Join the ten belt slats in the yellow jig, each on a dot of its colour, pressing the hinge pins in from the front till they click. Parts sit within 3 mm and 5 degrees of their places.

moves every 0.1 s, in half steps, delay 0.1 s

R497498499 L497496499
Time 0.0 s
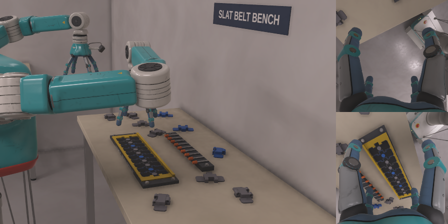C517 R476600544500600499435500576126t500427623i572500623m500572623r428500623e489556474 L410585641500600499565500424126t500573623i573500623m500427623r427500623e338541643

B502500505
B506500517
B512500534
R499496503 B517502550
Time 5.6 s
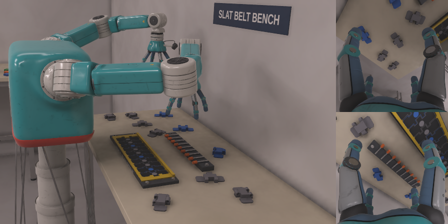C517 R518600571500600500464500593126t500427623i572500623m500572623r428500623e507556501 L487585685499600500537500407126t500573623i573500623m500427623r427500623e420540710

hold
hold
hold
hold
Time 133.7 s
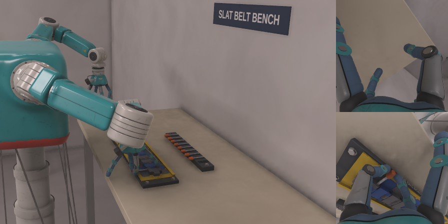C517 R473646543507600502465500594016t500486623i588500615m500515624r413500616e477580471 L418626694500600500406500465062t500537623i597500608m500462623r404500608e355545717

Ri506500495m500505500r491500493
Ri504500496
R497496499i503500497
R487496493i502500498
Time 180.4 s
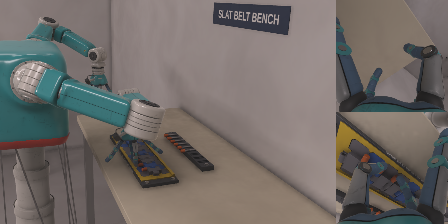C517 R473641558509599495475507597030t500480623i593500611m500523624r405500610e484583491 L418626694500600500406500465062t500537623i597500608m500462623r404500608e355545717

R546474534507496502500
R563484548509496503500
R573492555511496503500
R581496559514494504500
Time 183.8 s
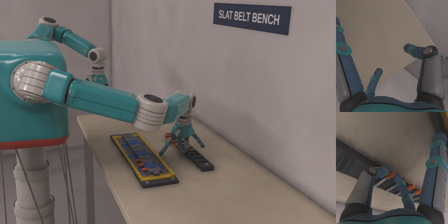C517 R516646590501598518465483592007t500490623i585500617m500510623r415500617e486585515 L418626694500600500406500465062t500537623i597500608m500462623r404500608e355545717

R496470499i496500502r506500503
R481462491
R461458483497500499500r505500502
R433468473495500497500i497500501r504500502
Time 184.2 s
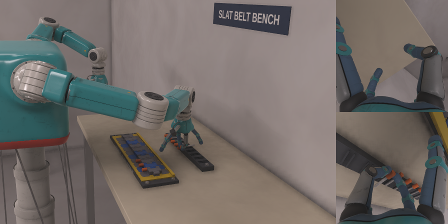C517 R514641590501598518466483592007t500490623i581500620m500510623r420500620e487583513 L418626694500600500406500465062t500537623i597500608m500462623r404500608e355545717

R410480465493500498500e502490458
R398492461491500499500i497500501e500492458
R395496459491500499500i497500501
R395500459491500497500
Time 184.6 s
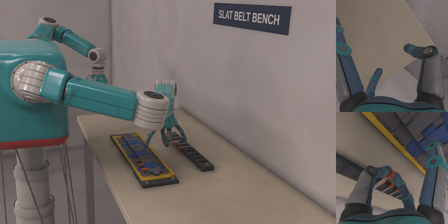C517 R497636583503599513465488593007t500490623i577500621m500510623r424500622e487580504 L418626694500600500406500465062t500537623i597500608m500462623r404500608e355545717

R395498459491500497500
R395498459491500499500
R398502461491500499500
R410512465493500498500
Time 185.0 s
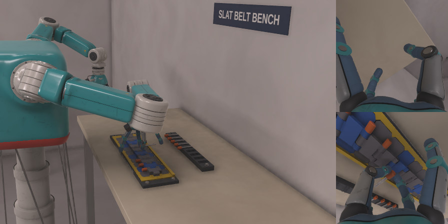C517 R475636574505600507465495594007t500490623i575500622m500510623r424500622e487582500 L418626694500600500406500465062t500537623i597500608m500462623r404500608e355545717

R428522472493500498500
R455524483
R479522492
R493514498
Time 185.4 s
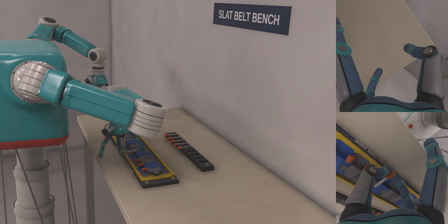C517 R459640568507600503465500594007t500490623i575500622m500510623r424500622e486586502 L418626694500600500406500465062t500537623i597500608m500462623r404500608e355545717

hold
hold
hold
Ri506500497r494500497
hold
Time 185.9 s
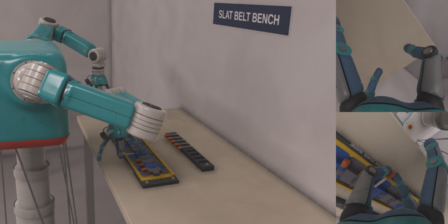C517 R459643568506600502465500594007t500490623i575500622m500510623r424500622e485587501 L418626694500600500406500465062t500537623i597500608m500462623r404500608e355545717

Ri506500497r494500497
Ri506500497r494500497
Ri506500497r494500497
Ri506500497r495500497
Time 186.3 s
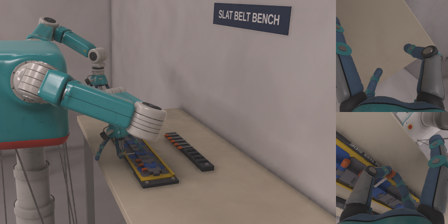C517 R459643568506600502465500594007t500490623i584500617m500510623r415500617e485587502 L418626694500600500406500465062t500537623i597500608m500462623r404500608e355545717

Ri505500496
Ri504500497r498500498
hold
hold
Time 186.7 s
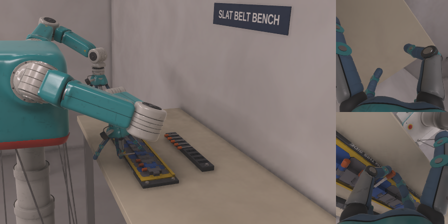C517 R459643568506600502465500594007t500490623i589500614m500510623r414500617e485587502 L418626694500600500406500465062t500537623i597500608m500462623r404500608e355545717

Ri504500497r498500498
Ri504500497
Ri504500497
Ri503500497r498500499
hold
Ri502500498
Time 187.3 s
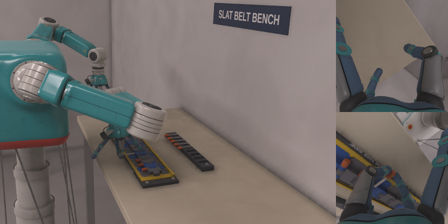C517 R459643568506600502465500594007t500490623i594500610m500510623r416500618e485587502 L418626694500600500406500465062t500537623i597500608m500462623r404500608e355545717

Ri504500496
hold
hold
R501508502
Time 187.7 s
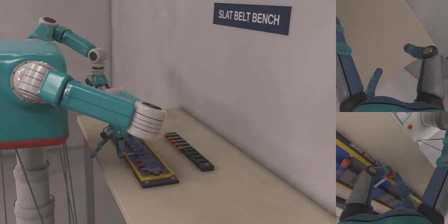C517 R459643568506600502465500594007t500490623i597500607m500510623r414500617e485587502 L418626694500600500406500465062t500537623i597500608m500462623r404500608e355545717

R503518503498500501500
R503516503
R503510503
R504504501
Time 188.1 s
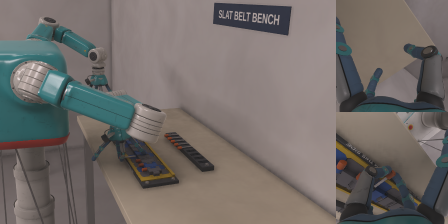C517 R459646569506600502465501594007t500490623i597500607m500510623r414500617e485589502 L418626694500600500406500465062t500537623i597500608m500462623r404500608e355545717

Rr498500498
R503500501501500502500
hold
R500498500r498500498
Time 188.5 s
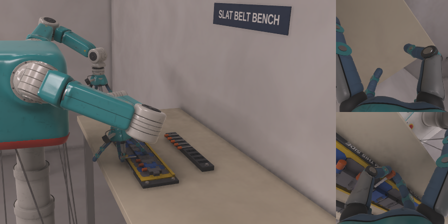C517 R460646569506600502465500594007t500490623i597500607m500510623r412500615e485589502 L418626694500600500406500465062t500537623i597500608m500462623r404500608e355545717

Rr497500498
Rr496500497
hold
R502496499
hold
R504498501
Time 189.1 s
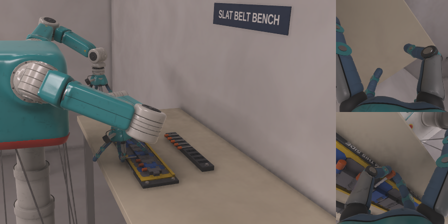C517 R460646569506600502465500594007t500490623i597500607m500510623r408500612e485589502 L418626694500600500406500465062t500537623i597500608m500462623r404500608e355545717

R505498503
R507496502
R509496503
R512498505
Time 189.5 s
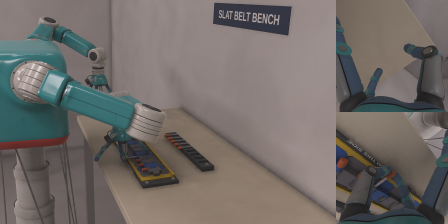C517 R462646570506600502465500594007t500490623i597500607m500510623r408500612e485589502 L418626694500600500406500465062t500537623i597500608m500462623r404500608e355545717

hold
hold
hold
hold
hold
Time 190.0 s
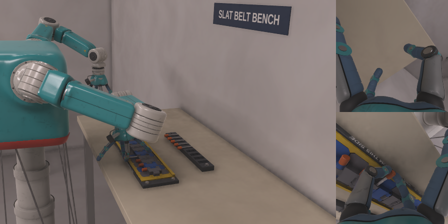C517 R463646570506600502465500594007t500490623i597500607m500510623r408500612e485588502 L418626694500600500406500465062t500537623i597500608m500462623r404500608e355545717

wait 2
Rt500505498i501500499m500493497r498500499
Rt500499500i499500500m500499500r501500500
Rt500498500i501500500m500501500r501500500
Rt500497500i501500499m500503500
Rt500497499m500504499
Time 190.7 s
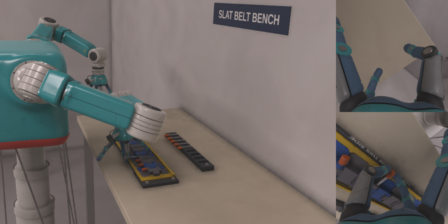C517 R463646570506600502465500594010t500488623i597500607m500511624r408500612e485588502 L418626694500600500406500465062t500537623i597500608m500462623r404500608e355545717

Rt500493500i499500500m500508500r499500499
Ri502500498m500508500
Rt500495500i503500497r499500499
Rr499500500
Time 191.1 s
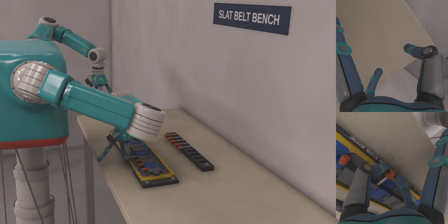C517 R463646570506600502465500594024t500481623i595500610m500518623r408500611e485588502 L418626694500600500406500465062t500537623i597500608m500462623r404500608e355545717

Rt500499500i502500498r499500500
R492496496r499500500
R482496489r498500498
R480496483497502499500r498500498
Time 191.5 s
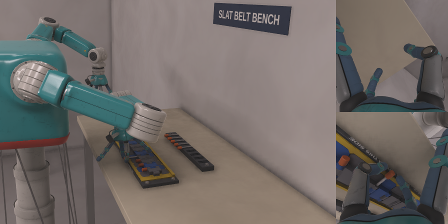C517 R462646570506600502465500594028t500479623i595500610m500520623r406500610e485588502 L418626694500600500406500465062t500537623i597500608m500462623r404500608e355545717

R487494479495508497500
R497492478492512496500
R502492479492514496500
R507494487493512498500
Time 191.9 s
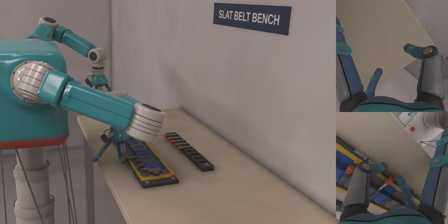C517 R460645565508600498471504596028t500479623i595500610m500520623r404500609e485588501 L418626694500600500406500465062t500537623i597500608m500462623r404500608e355545717

R514496498
R521496506
R526496511
R527498513
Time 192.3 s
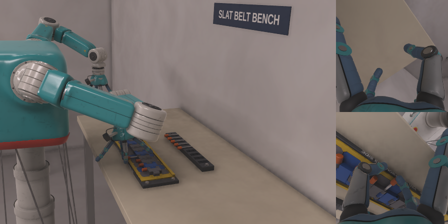C517 R464645565508600495475507597027t500479623i595500610m500520623r404500608e485587500 L418626694500600500406500465062t500537623i597500608m500462623r404500608e355545717

R531498513501500497500
R533496513m500501500
R542496514
R535498510
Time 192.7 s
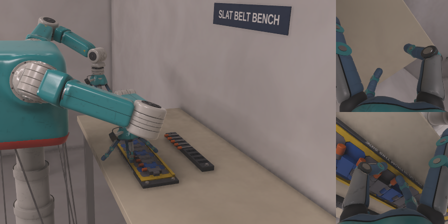C517 R469645567508600495474507596027t500479623i595500610m500520623r404500608e485586501 L418626694500600500406500465062t500537623i597500608m500462623r404500608e355545717

hold
Rm500502501
Rm500502501
hold
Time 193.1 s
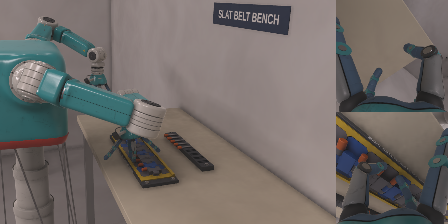C517 R470645568507600495473507596027t500479623i595500610m500520623r404500608e486586501 L418626694500600500406500465062t500537623i597500608m500462623r404500608e355545717

R509496501m500502501
R496494495m500503501
R490490495
R491482497
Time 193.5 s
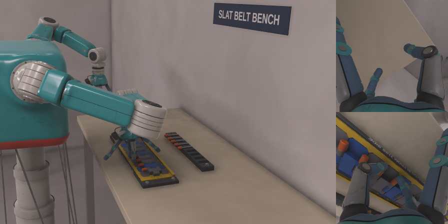C517 R470644567508600495474507596029t500479623i595500610m500522623r404500608e486586501 L418626694500600500406500465062t500537623i597500608m500462623r404500608e355545717

R499472503m500499500
R514466510
R535470525504498501500
R554480540508496504500
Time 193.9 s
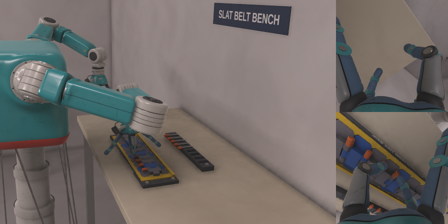C517 R471639569509600496475506597029t500479623i595500609m500522624r404500608e486583502 L418626694500600500406500465062t500537623i597500608m500462623r404500608e355545717

R570490550511496503500
R578494555513494502500
R581496559514494504500
R581496559514494504500
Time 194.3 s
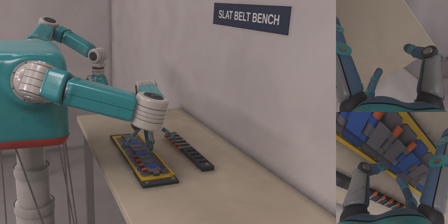C517 R487637580506600504471498596028t500479623i595500609m500521623r404500608e487581505 L418626694500600500406500465062t500537623i597500608m500462623r404500608e355545717

R580498557514494504500
R580498557514494504500
R573504553513494502500
R560512544511496501500
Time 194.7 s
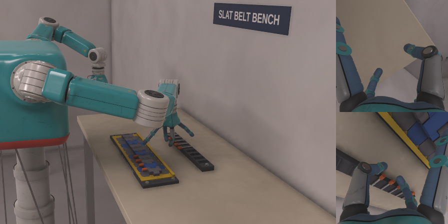C517 R504637592501599514467487594028t500479623i595500609m500521623r404500608e487582513 L418626694500600500406500465062t500537623i597500608m500462623r404500608e355545717

R541518529506498500500
R521520514
R508514504
R502506499
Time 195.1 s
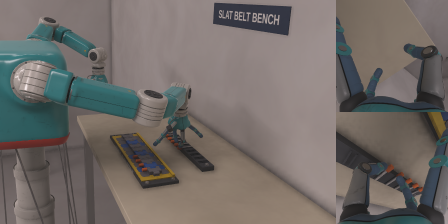C517 R512642598501598518466483593028t500479623i595500609m500521623r404500608e486584521 L418626694500600500406500465062t500537623i597500608m500462623r404500608e355545717

hold
hold
hold
R498510501500498500500t500505500i501500499m500494500
R499520504
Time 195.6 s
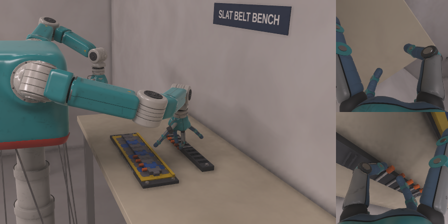C517 R512642598501598518466484593028t500479623i595500609m500521623r404500608e486584521 L418626694500600500406500465062t500537623i597500608m500462623r404500608e355545717

R499518504t500505500m500494499e498504507
R499510503t500505500m500494499
Rt500505500m500494500
R497500499t500505500m500495500
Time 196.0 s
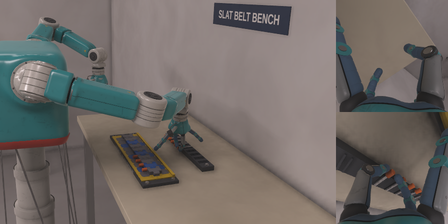C517 R512646599501598518465484592016t500486623i595500610m500515623r404500608e485585523 L418626694500600500406500465062t500537623i597500608m500462623r404500608e355545717

Rt500505500m500495500
Rt500501500m500498499
Rt500504498i501500499m500492496r501500501
Rt500507495i498500502m500487492r503500503
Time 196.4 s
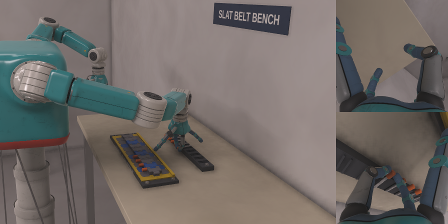C517 R512646599501598518465484592009t500489624i595500610m500512624r404500608e485585523 L418626694500600500406500465062t500537623i597500608m500462623r404500608e355545717

Rt500509494i495500504m500486492r505500504
Ri494500505r505500504
Rt500509495i494500505r505500504
R500496500r505500504
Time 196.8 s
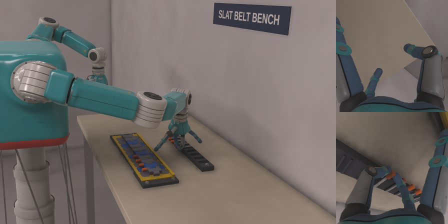C517 R512646599500598518465484592007t500490622i592500612m500510623r408500612e485585523 L418626694500600500406500465062t500537623i597500608m500462623r404500608e355545717

R500494500i495500504r506500504
R500488500t500507496m500489494r506500504
R497480499t500505498m500493497r506500504
R493470498t500504499i501500499m500494498r506500503
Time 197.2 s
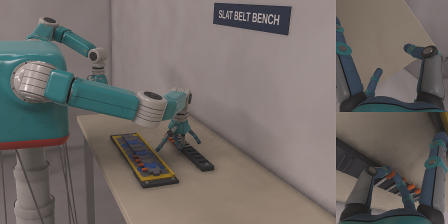C517 R513646599501598518465484592007t500490622i586500617m500510623r414500616e486585523 L418626694500600500406500465062t500537623i597500608m500462623r404500608e355545717

R479462492t500504498r503500501
R460458485497500499500i503500497r500500499
R433468475496500499500i504500497r497500499
R410480467493500498500
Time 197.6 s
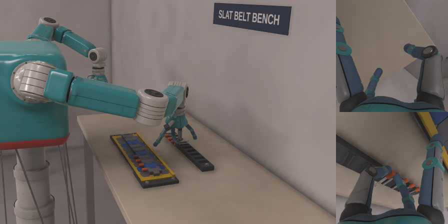C517 R508639597501599517465484592008t500489623i584500618m500511624r419500619e487582519 L418626694500600500406500465062t500537623i597500608m500462623r404500608e355545717

R398492461492500496500t500505498m500493496
R395496459491500497500t500506497m500491495r501500500
R395498459491500499500t500507497i502500498m500490495e500500481
R394498462491500499500t500506497i501500499m500492496r502500501
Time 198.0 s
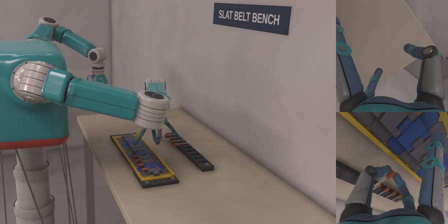C517 R488637589504599512465490593008t500489623i585500617m500510623r417500618e487582511 L418626694500600500406500465062t500537623i597500608m500462623r404500608e355545717

R394500462491500497500t500507497m500490495r504500502
R396502463491500497500t500506497m500492496
R410510467493500498500t500504498i504500497m500494497r501500501
R428520472494500500500i506500496r498500499
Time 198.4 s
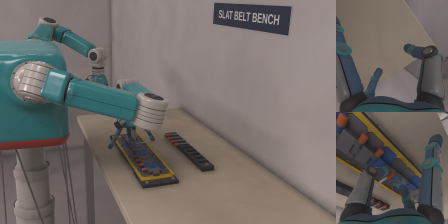C517 R466637581506600505465497594007t500490623i583500619m500510623r420500620e487584511 L418626694500600500406500465062t500537623i597500608m500462623r404500608e355545717

R455526483r497500498
R479524492r497500498
R493514498
hold
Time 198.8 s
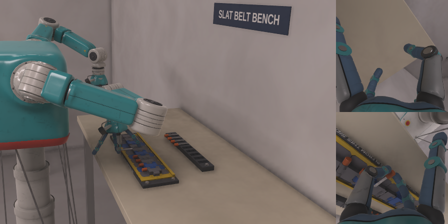C517 R455642577506600503465500594008t500489623i587500616m500511623r418500618e486588512 L418626694500600500406500465062t500537623i597500608m500462623r404500608e355545717

hold
hold
Ri502500498r494500496
hold
hold
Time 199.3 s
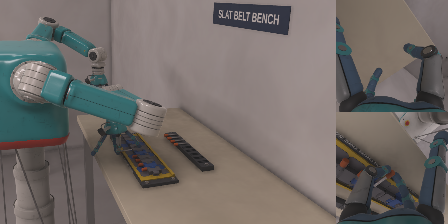C517 R455643577506600503465500594008t500489623i588500615m500511623r414500616e485589512 L418626694500600500406500465062t500537623i597500608m500462623r404500608e355545717

Ri502500498r495500496
Ri502500498r495500496
Rr495500496
Ri502500498r495500496
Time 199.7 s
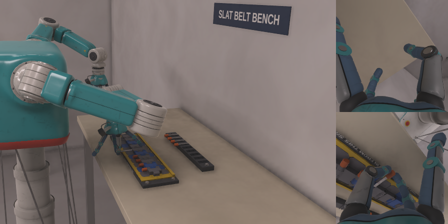C517 R455643577506600503465500594008t500489623i585500617m500511623r408500611e485589512 L418626694500600500406500465062t500537623i597500608m500462623r404500608e355545717

hold
hold
R500504500498498501500
R502512499
R503512501
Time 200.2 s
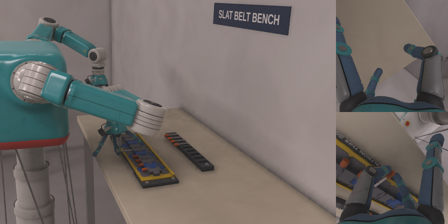C517 R455643577506600502464500593008t500489623i584500618m500511623r405500609e485589512 L418626694500600500406500465062t500537623i597500608m500462623r404500608e355545717

R504508501
R505502503
hold
hold
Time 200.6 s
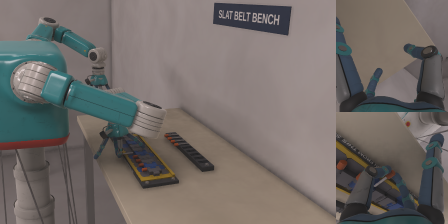C517 R456646578506600502464500593008t500489623i584500618m500511623r405500609e485590512 L418626694500600500406500465062t500537623i597500608m500462623r404500608e355545717

hold
R504496501
R508496504
R509498503
R508498504
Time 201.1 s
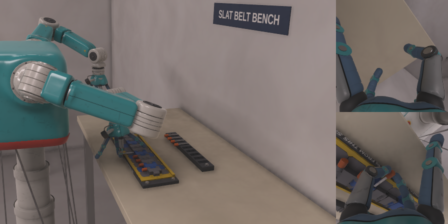C517 R457645578506600502464500593008t500489623i584500618m500511623r405500609e485589512 L418626694500600500406500465062t500537623i597500608m500462623r404500608e355545717

R509496503
R512496505
hold
hold
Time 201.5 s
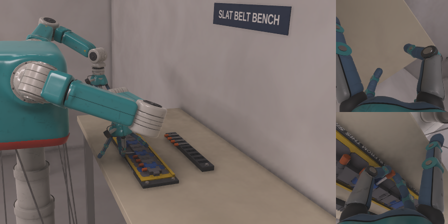C517 R460645579506600502464500593008t500489623i584500618m500511623r405500609e485589512 L418626694500600500406500465062t500537623i597500608m500462623r404500608e355545717

hold
Rt500502499i501500499m500497499r499500499
Rt500501500i501500500m500499500r499500500
Rt500498500m500501500r501500500
Rt500497500m500503500r501500501
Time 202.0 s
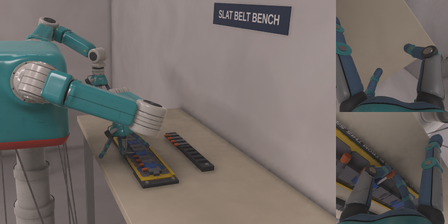C517 R460645579506600502464500593009t500489623i583500619m500511624r404500608e485589512 L418626694500600500406500465062t500537623i597500608m500462623r404500608e355545717

Rt500496499m500504499
Rt500493500i504500498m500508500
Rt500493500i508500495m500508500
Ri507500495r499500500
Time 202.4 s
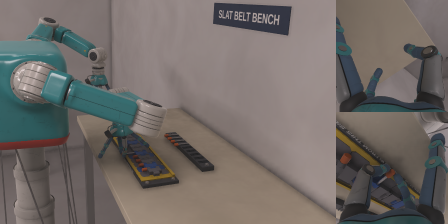C517 R460645579506600502464500593021t500483623i586500617m500517623r404500609e485589512 L418626694500600500406500465062t500537623i597500608m500462623r404500608e355545717

Ri508500494m500503500
Ri506500495
R492498496
R482498491i503500497r499500499
